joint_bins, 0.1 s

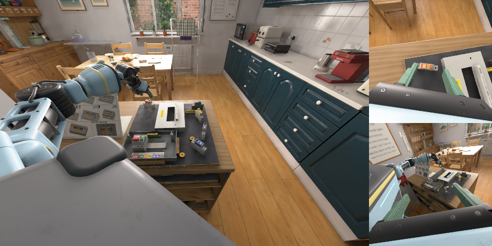R joints 69 52 -10 127 -57 70 -15, 355 -157 417, 7 96 -27, 100 -8 -2, 110. L joints 100 72 -83 67 -99 56 11, 582 648 140, 51 15 -85, 25 -97 -2, 62. Torso joints 465. Base. Head 35 42. Camera 144 48 530, 61 42 -67, 57 -82 0

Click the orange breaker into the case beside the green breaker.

128 128 128 128 128 128 128 255 127 124 128 120 129 125 128 144 128 128 128 128 128 128
